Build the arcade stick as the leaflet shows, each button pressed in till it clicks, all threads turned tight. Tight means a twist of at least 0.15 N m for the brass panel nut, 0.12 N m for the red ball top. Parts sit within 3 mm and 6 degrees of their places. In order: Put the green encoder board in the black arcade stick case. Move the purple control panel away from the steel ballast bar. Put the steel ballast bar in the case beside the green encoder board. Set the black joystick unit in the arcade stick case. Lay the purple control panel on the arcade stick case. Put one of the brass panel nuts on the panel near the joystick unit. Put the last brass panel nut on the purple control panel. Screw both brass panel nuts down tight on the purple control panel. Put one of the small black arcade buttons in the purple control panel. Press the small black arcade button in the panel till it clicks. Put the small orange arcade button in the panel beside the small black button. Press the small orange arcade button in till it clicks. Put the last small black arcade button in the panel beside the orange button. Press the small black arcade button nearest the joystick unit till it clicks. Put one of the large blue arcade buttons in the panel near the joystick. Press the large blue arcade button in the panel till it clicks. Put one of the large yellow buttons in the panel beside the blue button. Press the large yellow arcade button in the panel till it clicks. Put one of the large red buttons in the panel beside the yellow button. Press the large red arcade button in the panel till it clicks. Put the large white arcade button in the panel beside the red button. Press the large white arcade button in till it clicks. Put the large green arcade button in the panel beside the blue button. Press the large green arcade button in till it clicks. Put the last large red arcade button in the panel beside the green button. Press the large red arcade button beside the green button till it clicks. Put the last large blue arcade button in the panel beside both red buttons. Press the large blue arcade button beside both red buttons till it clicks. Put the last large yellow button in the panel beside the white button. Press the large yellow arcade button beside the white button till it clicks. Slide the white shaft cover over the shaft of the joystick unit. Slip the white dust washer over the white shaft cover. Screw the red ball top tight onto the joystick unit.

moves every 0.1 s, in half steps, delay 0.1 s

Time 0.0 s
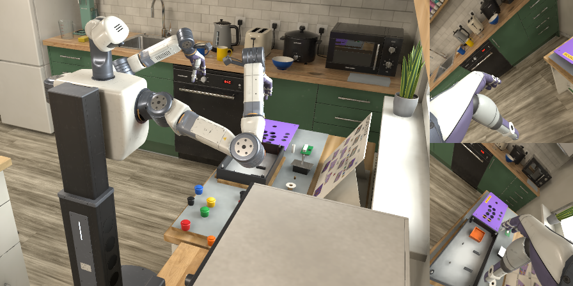C527 R540644618500600500537500593096t515488623i521606624m504606625r487607622l472604602e529655539 L484654722500600500463500407096t515512623i521394624m504394625r487393622l472396602e399642699

hold
L488504495500502500500
L467510488500506500500e462502523
L438518480500512500500e425502540
L412524474500516500500e391490550
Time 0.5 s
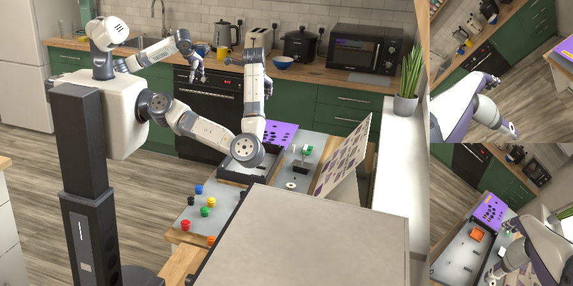C527 R541644618500600500537500593096t515488623i521606624m504606625r487607622l472604602e529655539 L480655720500600500461500408096t515512623i521394624m504394625r487393622l472396602e396643701

L393530466500518500500e371482547
L387534462498520500500e369488540
L389534460498520500500e374512527
L391534462498520502500e385530516
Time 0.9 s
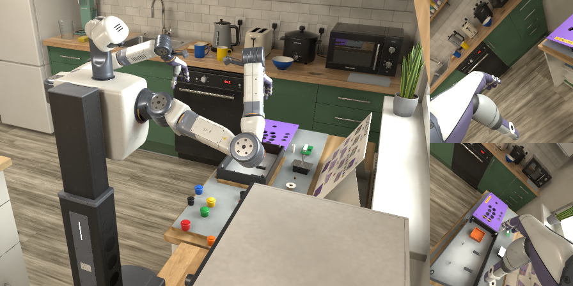C527 R540644618500600500537500593096t515488623i521606624m504606625r487607622l472604602e529655539 L460661714501600501450501414096t515512623i521394624m504394625r487393622l472396602e374640710

L405530467498518502500e404532507
L426520475498514502500e426522501
L455514483498508500500e454514499
hold
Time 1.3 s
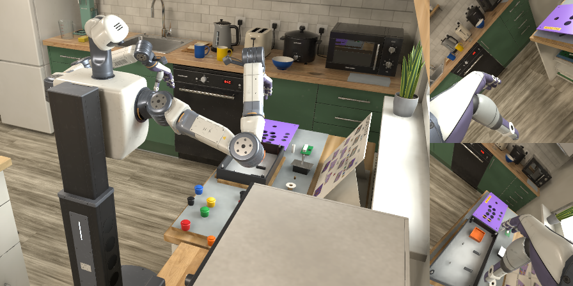C527 R540644618500600500537500593096t515488623i521606624m504606625r487607622l472604602e529654538 L443666708500600500441500420096t515512623i521394624m504394625r487393622l472396602e355645712

hold
hold
L500500502
hold
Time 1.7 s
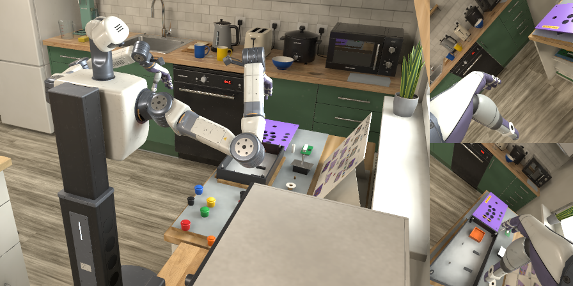C527 R541644618500600500537500593096t515488623i521606624m504606625r487607622l472604602e529655539 L442666708500600500440500420096t515512623i521394624m504394625r487393622l472396602e352646712

R496500500
R494502502500498504500
R488502505500496506500
R480502507501494510500
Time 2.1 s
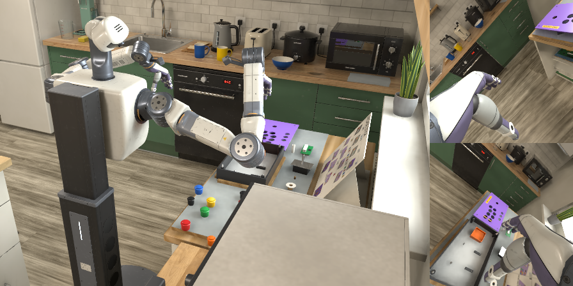C527 R540644618499600500537500593096t515488623i521606624m504606625r487607622l472604602e529655539 L442666708500600500440500420096t515512623i521394624m504394625r487393622l472396602e352646712

R473502508501494512500
R465502511501492516500e507506514
R461500511499490520500e509506515
R455500511500488522500e509504517
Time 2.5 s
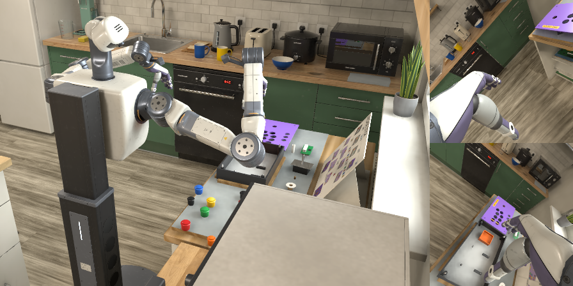C527 R534644620490600501532503595096t515488623i521606624m504606625r487607622l472604602e530655540 L442666708500600500440500420096t515512623i521394624m504394625r487393622l472396602e352646712

R451498512498488524500e509502513
R445496510498486526500e509502515
R444492508498486528500e509500517
R446490506498486528500e509504519
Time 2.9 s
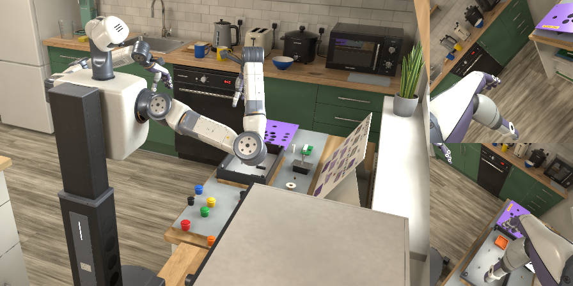C527 R523644622474597498523508597096t515488623i521606624m504606625r487607622l472604602e531656543 L442666708500600500440500420096t515512623i521394624m504394625r487393622l472396602e352646712

R450488506498488528500e509504519
R454484507500490528500e510504521
R461482511500492526500e509502519
R471478514502496524500e512506525
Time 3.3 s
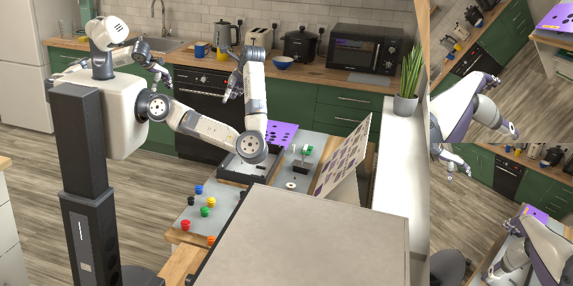C527 R513641623457590494513512598096t515488623i521606624m504606625r487607622l472604602e533656547 L442667708500600500440500420096t515512623i521394624m504394625r487393622l472396602e352646712

R481476517504500522500e510506523
R492474523508504522500e510512525
R502472530511508519500e508508524
R513470535513510519500e508510524
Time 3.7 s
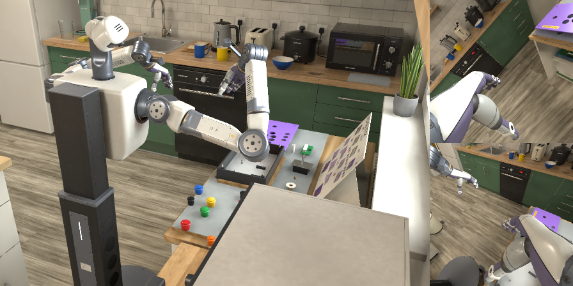C527 R509636627444583497511511599096t515488623i521606624m504606625r487607622l472604602e535657551 L442666708500600500440500420096t515512623i521394624m504394625r487393622l472396602e352646712

R519466541515514517500e508506525
R521464545515516517500e508508525
R523464544515516517500e508506527
R525462544515514517500e510506533
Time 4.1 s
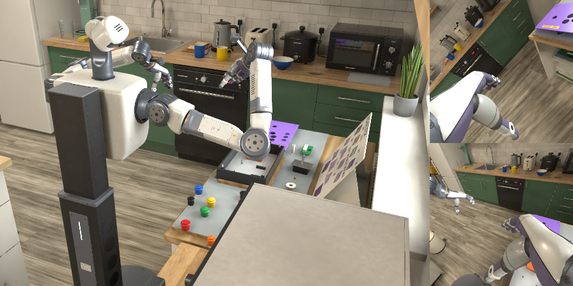C527 R512630634436577509518504598096t515488623i521606624m504606625r487607622l472604602e537659556 L442666708500600500440500420096t515512623i521394624m504394625r487393622l472396602e352646712

R523462544515514517500e511504535
R521460547515512517500e511502537
R515464545513510515500e509502537 L500498500
R509470543511506513500e509504541
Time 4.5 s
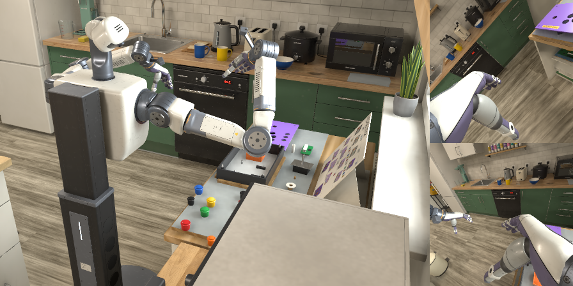C527 R516622643429567522527497596096t515488623i521606624m504606625r487607622l472604602e539659563 L442666708500600500440500420096t515512623i521394624m504394625r487393622l472396602e352646712

R499474542509502511500e509502545
R491480543507496510500e508506552
R481484541504492506500e508500556
R469488542502488502500e508496560
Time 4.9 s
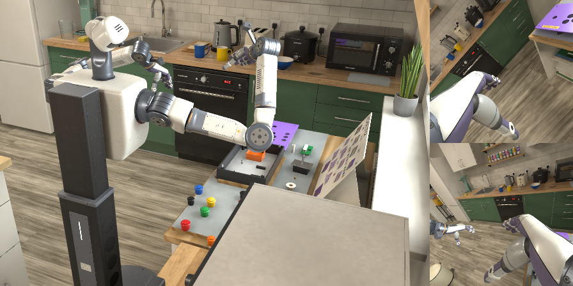C527 R516616653424560526528493596096t515488623i521606624m504606625r487607622l472604602e541659571 L442666708500600500440500420096t515512623i521394624m504394625r487393622l472396602e352646712

R459488543500484500500e508490562
R453486544500482496500e507482566
R447484542498482494500
R443482540497484490500e503472568
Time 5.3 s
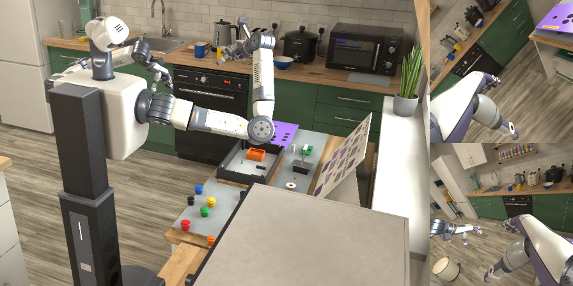C527 R508613661423561518517493598096t515488623i521606624m504606625r487607622l472604602e542658583 L442666708500600500440500420096t515512623i521394624m504394625r487393622l472396602e352646712

R438480537497484488500e502462562
R438478535499484486500e500458558
R436478533499484484500e498452554
R434478529497486482500e496444552
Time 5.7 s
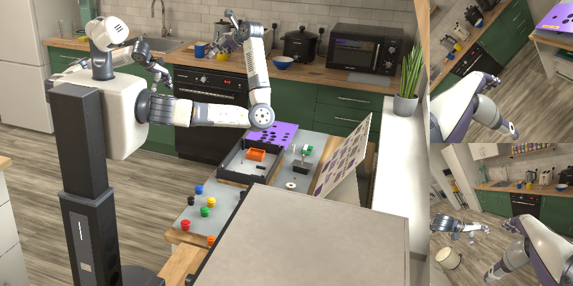C527 R496610668426567508506494600096t515488623i521606624m504606625r487607622l472604602e543651595 L442666708500600500440500420096t515512623i521394624m504394625r487393622l472396602e352646712

R436478525497488480500e495440546
R437480523496490478500e491436543 Le500500500
R439480520496492476500e489430537
R443482516496494474500e486428531
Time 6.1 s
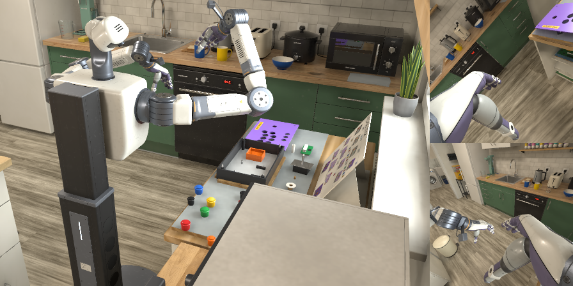C527 R484606672436577500497497600096t515488623i521606624m504606625r487607622l472604602e542639605 L442666708500600500440500420096t515512623i521394624m504394625r487393622l472396602e352646712

R447484512498496474500e484428525
R451486512498498474500e483432519
R457486509498500474500e481428513
R461486509498500474500e479428510
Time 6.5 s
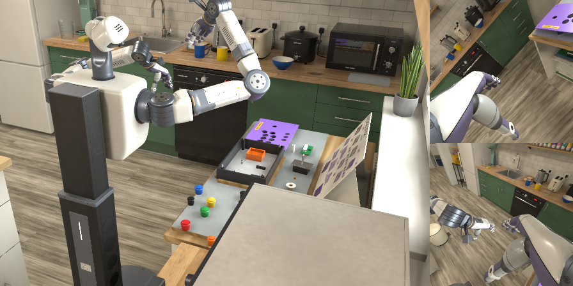C527 R475604675451587497494500600096t515488623i521606624m504606625r487607622l472604602e539625611 L442666708500600500440500420096t515512623i521394624m504394625r487393622l472396602e352646712

R466488506498502474500e478430504
R470488504498504474500e476434502
R476490504500506476500e476436496
R480490503500506476500e475440492
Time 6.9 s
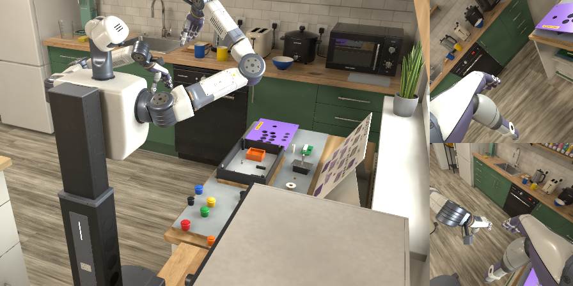C527 R469602676467594496495503600096t515488623i521606624m504606625r487607622l472604602e534612612 L442666708500600500440500420096t515512623i521394624m504394625r487393622l472396602e352646712

R486490501500508478500e477442488
R488490501500508478500e475446488
R492490501501508480500e477450486
R494492500501508482500e477456486
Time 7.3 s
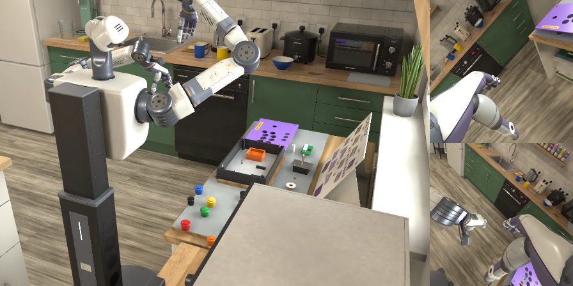C527 R466600677482598497501503600096t515488623i521606624m504606625r487607622l472604602e529600610 L442666708500600500440500420096t515512623i521394624m504394625r487393622l472396602e352646712

R498490498501508484500e479460483
R498490498501508486500e481464485
R500490498501508488500e483468485
R502492500501508488500e485474487
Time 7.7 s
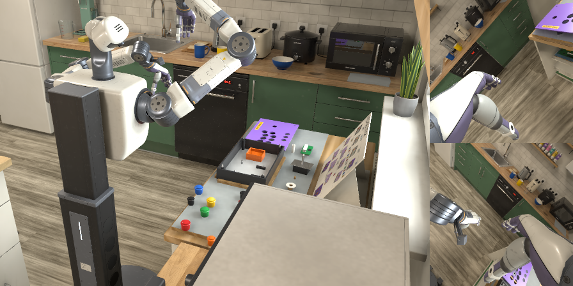C527 R466598676492600498507502600096t515488623i521606624m504606625r487607622l472604602e525592608 L442666708500600500440500420096t515512623i521394624m504394625r487393622l472396602e352646712

R502494500501506490500e485478487
R502494500501504492500
R502494498502504494500
hold
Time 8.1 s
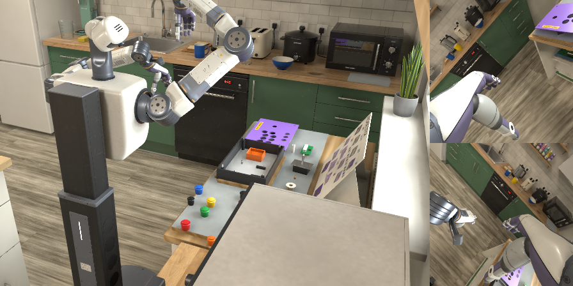C527 R467597676498600500511501599096t515488623i521606624m504606625r487607622l472604602e522588605 L442666708500600500440500420096t515512623i521394624m504394625r487393622l472396602e352646712

R502498498500502498500e495492492
R500500500500502498500
hold
hold
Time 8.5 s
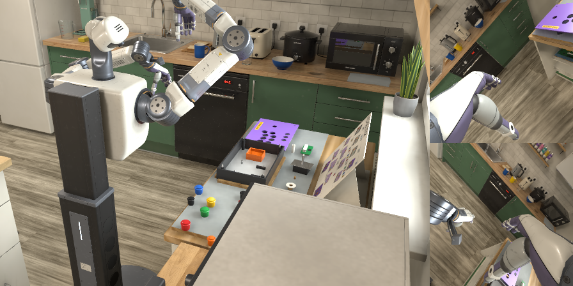C527 R467596676500600500512500599096t515488623i521606624m504606625r487607622l472604602e521586604 L442666708500600500440500420096t515512623i521394624m504394625r487393622l472396602e352646712

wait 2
B500500499
B500500495
B500500488
B500500480
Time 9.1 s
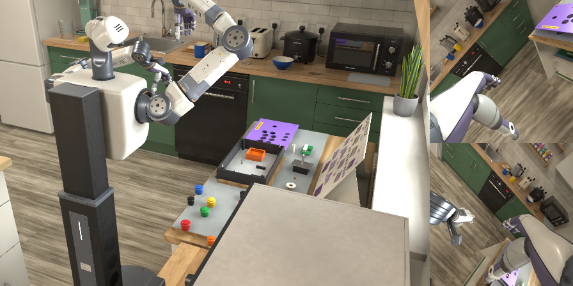C527 R467596676500600500513500599096t515488623i521606624m504606625r487607622l472604602e521586604 L443666708500600500440500420096t515512623i521394624m504394625r487393622l472396602e353646712

B500500472
B500500465
B500500458
B500500452
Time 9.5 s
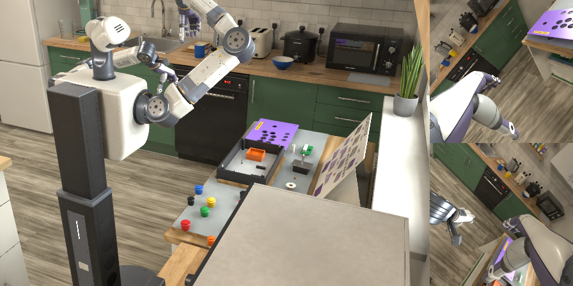C527 R474596671500600500520500598096t515488623i521606624m504606625r487607622l472604602e522586595 L451666704500600500434500425096t515512623i521394624m504394625r487393622l472396602e362646715

B500500445
B500500439
B500500434
B500500430
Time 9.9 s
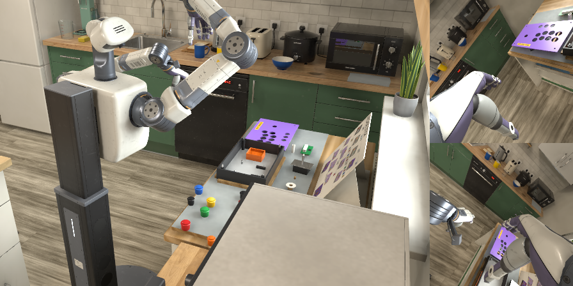C527 R483596661500600500532500595096t515488623i521606624m504606625r487607622l472604602e521586576 L465666697500600500425500434096t515512623i521394624m504394625r487393622l472396602e381646720

B500500424
B500500420
B500500418
B500500414
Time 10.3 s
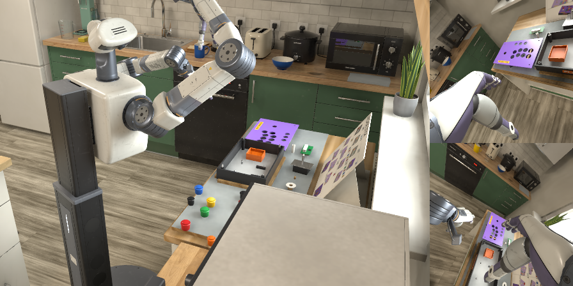C527 R498597640500600500553500585096t515488623i521606624m504606625r487607622l472604602e516586551 L488666679500600500412500453096t515512623i521394624m504394625r487393622l472396602e409646721

B500500412
B500500410
B500500410
B500500410
